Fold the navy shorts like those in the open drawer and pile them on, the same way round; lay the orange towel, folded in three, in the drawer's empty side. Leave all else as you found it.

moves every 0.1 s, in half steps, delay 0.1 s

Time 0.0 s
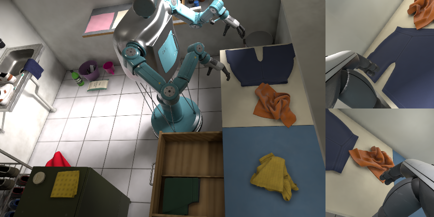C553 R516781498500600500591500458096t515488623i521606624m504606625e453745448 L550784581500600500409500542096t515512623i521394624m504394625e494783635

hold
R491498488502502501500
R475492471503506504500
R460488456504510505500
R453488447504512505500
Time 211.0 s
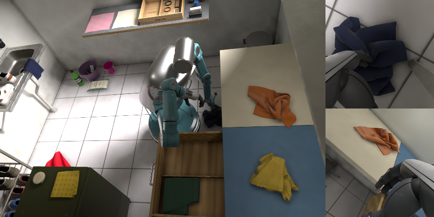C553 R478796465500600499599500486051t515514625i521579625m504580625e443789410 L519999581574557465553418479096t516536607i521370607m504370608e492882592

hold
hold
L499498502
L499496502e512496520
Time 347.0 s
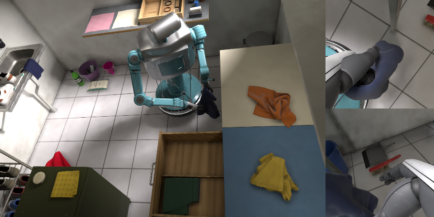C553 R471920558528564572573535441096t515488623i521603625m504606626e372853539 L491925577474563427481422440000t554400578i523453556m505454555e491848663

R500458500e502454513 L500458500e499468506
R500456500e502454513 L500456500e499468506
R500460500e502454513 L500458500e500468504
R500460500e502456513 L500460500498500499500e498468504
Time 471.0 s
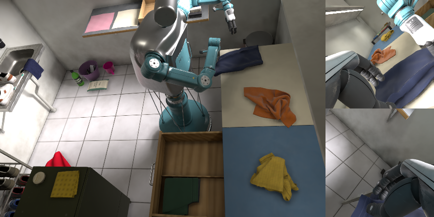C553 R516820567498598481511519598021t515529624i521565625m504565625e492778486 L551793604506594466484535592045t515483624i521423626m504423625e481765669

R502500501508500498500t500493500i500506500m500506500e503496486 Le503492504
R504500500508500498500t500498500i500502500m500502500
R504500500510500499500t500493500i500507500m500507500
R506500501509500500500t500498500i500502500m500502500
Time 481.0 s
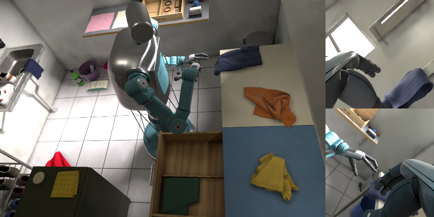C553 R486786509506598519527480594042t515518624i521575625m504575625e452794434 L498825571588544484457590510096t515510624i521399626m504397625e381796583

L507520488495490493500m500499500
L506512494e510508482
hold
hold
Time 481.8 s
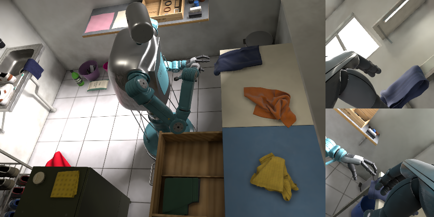C553 R486786509506598519527480594042t515518624i521575625m504575625e452794434 L501828569590541487460591506096t515511623i521400626m504396625e384799578

L540508497
L539508499
L539506499e535516507
L540504497e535514507
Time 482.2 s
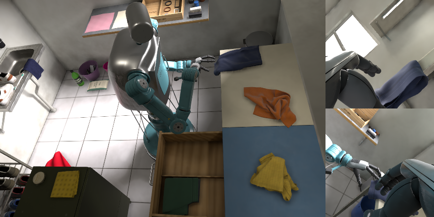C553 R486786509506598519527480594042t515518624i521575625m504575625e452794434 L511830568590541487459591506096t515511623i521400626m504395625e394803578

L542502498e537514504
L542502498e538514502
L540502497
L538500498
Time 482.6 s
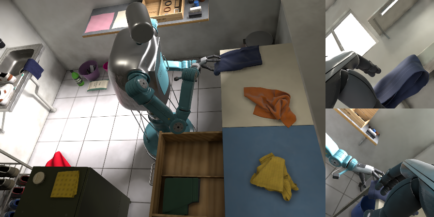C553 R486786509506598519527480594042t515518624i521575625m504575625e452794434 L520830568590541487459591506096t515512623i521400626m504395625e402806578

L533500498
L529500497
L524500497
L522498498
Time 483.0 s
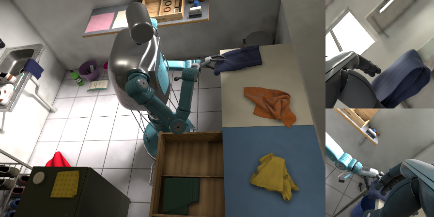C553 R486786509506598519527480594042t515518624i521575625m504575625e452794434 L526830567590541487459591506096t515512623i521400626m504395625e407808578

L519498499
L516498500
L512496499t500499501i500496499m500501500
L504494500
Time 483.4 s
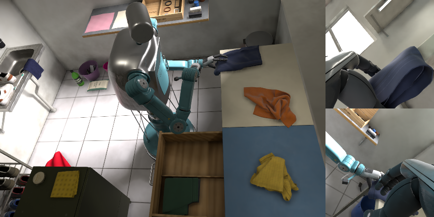C553 R486786509506598519527480594042t515518624i521575625m504575625e452794434 L529830567590541487459591506096t515512623i521400626m504395625e410808577

L498494499t500497501i500499500m500502500
L496494500t500496501i500502500
L496492500t500490503i500507502m500504500
L493494501t500498500i500502500
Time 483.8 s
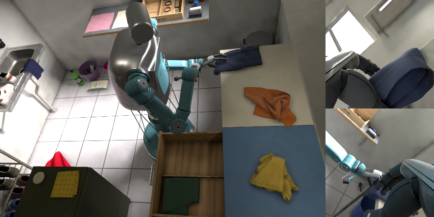C553 R486786509506598519527480594042t515518624i521575625m504575625e452794434 L529829567590541487459591506095t515508624i521399626m504397625e410808578

L490494501t500492502i500504501m500503500
L488496501t500502499i500499499e487496507
L486496501t500498499i500502499m500505500e487496507
L486496501t500500499e486496504
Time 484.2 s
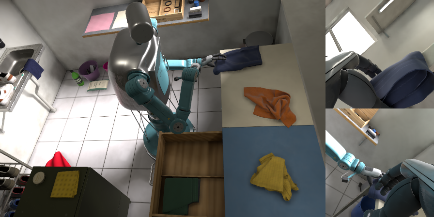C553 R486786509506598519527480594042t515518624i521575625m504575625e452794434 L527827567590541487459591506087t515503625i521403626m504401625e407808579

L486496501t500498500i500503500m500505500
L488496501t500496500i500504500m500505500
L491496500i500502500m500501500
L491496500t501486501i500508501m500504500
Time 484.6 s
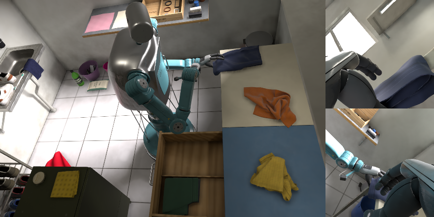C553 R486786509506598519527480594042t515518624i521575625m504575625e452794434 L524827567590541487459591506079t515500625i521407626m504407625e405807579

L490496501t500498500i500503500m500504500
L492494502t500498500i500503500m500505500
L493494501t500501499i500501499m500505500
L493496501i500503499m500505500
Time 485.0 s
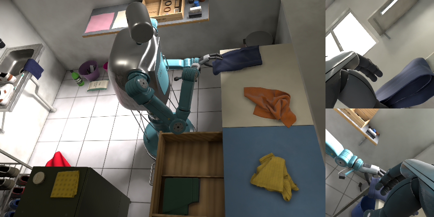C553 R486786509506598519527480594042t515518624i521575625m504575625e452794434 L522826568590541487459591506069t515495625i521411626m504411625e402806579

L493496501t500498500i500504500m500505500
L495496502t500496500i500505500m500505500
L496496500t500496500i500506500m500505500
L496496500m500505500
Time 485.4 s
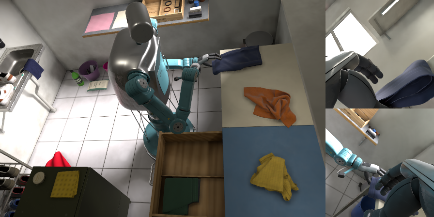C553 R486786509506598519527480594042t515518624i521575625m504575625e452794434 L521825568590541487459591506061t515493625i521416625m504417625e401806579

L496496500t500494500i500505500m500505500
L495496502t500496500i500505500m500504500
L495496502t500494500i500505500m500505500
L495498502i500505500m500504500
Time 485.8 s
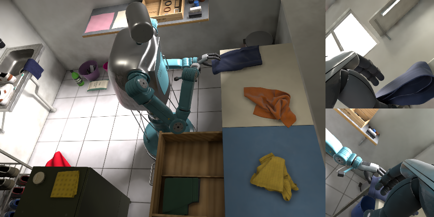C553 R486786509506598519527480594042t515518624i521575625m504575625e452794434 L520824568590541487459591506049t516487625i521423625m504423625e399805579

L496498500t500496500
Lt500496500
Lt500495500
Lt500494499i500504499m500503499
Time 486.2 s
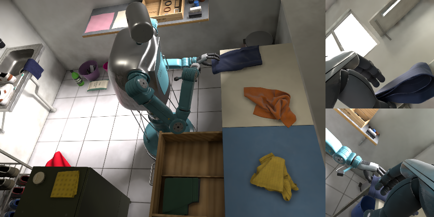C553 R486786509506598519527480594042t515518624i521575625m504575625e452794434 L519824568590541487459591506041t516483625i521426625m504426625e399805579

Lt500488498i500509499m500506499
Lt500498500i500501500m500501500
Lt500502501i500496501m500498501
hold
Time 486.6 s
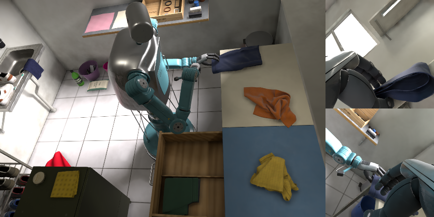C553 R486786509506598519527480594042t515518624i521575625m504575625e452794434 L519824568590541487459591506031t515476624i521431625m504429625e399805579

hold
Lt500501500
Lt500498500i500501500m500501500
L500502500t500493499i500503499m500502499
L499502502501500498500t500496500i500503500m500503500
L497502501t500495499i500503500m500502500
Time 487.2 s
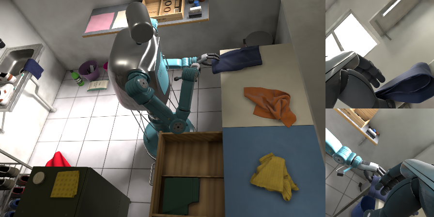C553 R486786509506598519527480594042t515518624i521575625m504575625e452794434 L519824568590541487459591506033t515477624i521428625m504428625e399805579

L497504501t501487497i500508499m500505499
L497504501t500496500i500504500m500505500
L497502501t500499500m500502500
L497502501t500490497i500508498m500505499
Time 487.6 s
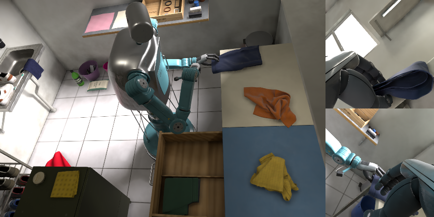C553 R486786509506598519527480594042t515518624i521575625m504575625e452794434 L519824568590541487460591506020t516469623i521434625m504433625e399805579

L497504501t502475491i499517495m500509497
L497504501t503472488i499519493m500511496
L497504501t502480491m500508497
L497506501i500514495m500506498
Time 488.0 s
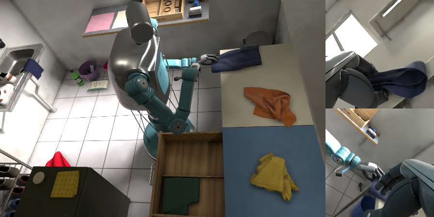C553 R486786509506598519527480594042t515518624i521575625m504575625e452794434 L518825568591541487460591506001t516457620i520441623m504441623e398805579

L497506501t502482492
L497506501i500516494m500506498
Lt502481492i499517494m500507498
L498502499t502480491
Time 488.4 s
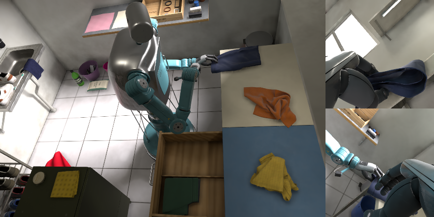C553 R486786509506598519527480594042t515518624i521575625m504575625e452794434 L518826568590541487460591506000t516457620i521441624m504442623e398805578

Li499518493m501508498
Lt503478490i500519492m501508497
Lm501509497
Li500520492m500509496
Lt502477489
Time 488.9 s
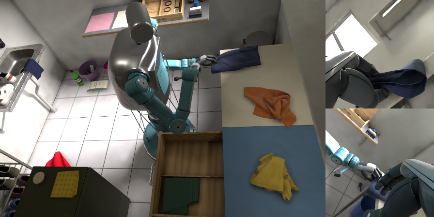C553 R486786509506598519527480594042t515518624i521575625m504575625e452794434 L518826568590541487460591506000t517457622i521441625m505443625e398805578

hold
Li497520491m500509496
Lt501476488
hold
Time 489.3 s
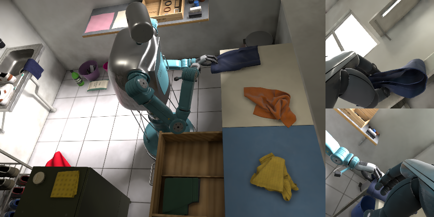C553 R486786509506598519527480594042t515518624i521575625m504575625e452794434 L518826568590541487460591506000t519457622i526442625m504445624e398805578

Lm501508496
Li492519492
hold
Li491518492
L504494500499502502500t501476488
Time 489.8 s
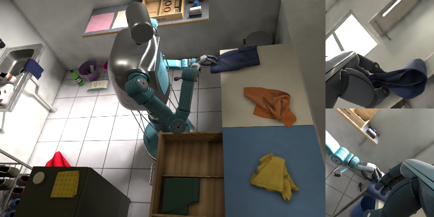C553 R486786509506598519527480594042t515518624i521575625m504575625e452794434 L518826568590541487460591506000t517456622i529445625m504446624e398805578

L507488499500502504500
L510484499502502505500i496521490
L510484499502502505500
L513480500502504505500
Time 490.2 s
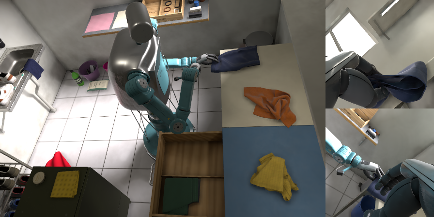C553 R486786509506598519527480594042t515518624i521575625m504575625e452794434 L519824568589543486457590507000t515455622i520441626m504445624e398805580

L513476500501504507500e505502516
L514472499501504507500e506502515
L516470500501504507500e508502523
L519466499501504507500
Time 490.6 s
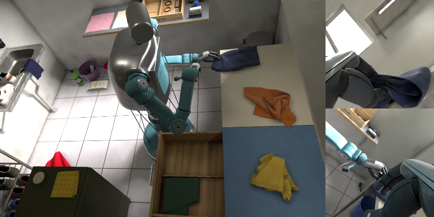C553 R486786509506598519527480594042t515518624i521575625m504575625e452794434 L522819568586548484453588509000t515455622i518440626m504445624e399805584

L519464499501506507500
L519462499502508508500
L520460497502510508500
L522458498501512507500
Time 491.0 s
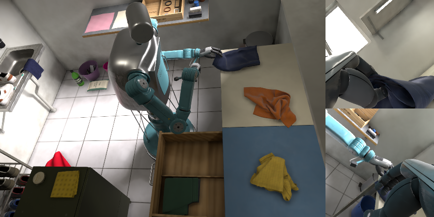C553 R486786509506598519527480594042t515518624i521575625m504575625e452794434 L526810567582554480448584513000t515455622i518440626m504445624e406804599

L522456498501514507500e556470603
L524452497501516507500
L526448498502518505500
L526446498503520506500e583426607
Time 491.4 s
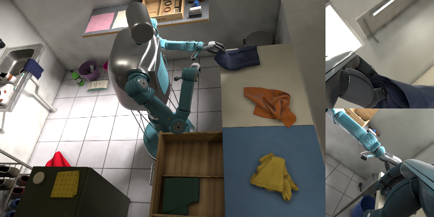C553 R486786509506598519527480594042t515518624i521575625m504575625e452794434 L531800566576558471446582520000t515455622i518440626m504446624e419796621

L526444498503522506500e586410601
L526444498503522506500e583402586
L523444499503524506500e575400568
L521444500503526506500e564398555
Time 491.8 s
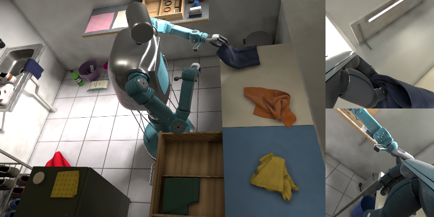C553 R486786509506598519527480594042t515518624i521575625m504575625e452794434 L536790565569562462446579530000t515455622i518440626m504446624e433782636

L516444500503528506500e555402541
L513444498503528506500e546406532
L510444499504528505500
L507444499504526505500
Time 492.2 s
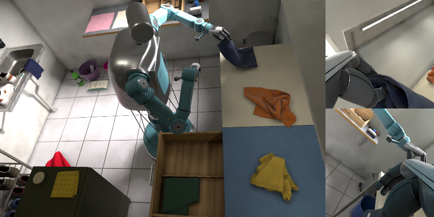C553 R486786509506598519527480594042t515518624i521575625m504575625e452794434 L539777565556566450450575544000t516456622i518440626m504446623e447756647

L504444500504526505500
L504442497504526505500
L503440495507528504500e524458497
L502438492507528504500e524478493
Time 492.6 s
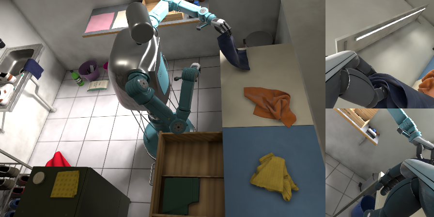C553 R486786509506598519527480594042t515518624i521575625m504575625e452794434 L539765564543570443458571556000t516456622i517440626m504447623e453744648

L502442492506526506500e529490488
L500446491506524506500
L500450491507524504500
L500454491507524504500
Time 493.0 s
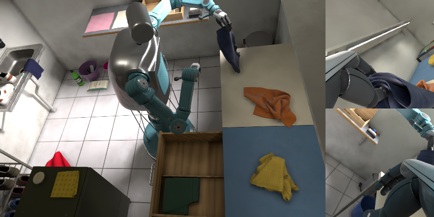C553 R486786509506598519527480594042t515518624i521575625m504575625e452794434 L539754562530575441467566567000t517456622i517440626m504447623e459741645

L500460491505522503500t502476488
L499468493504518500500
L498470495504516500500
L497470494505516503500
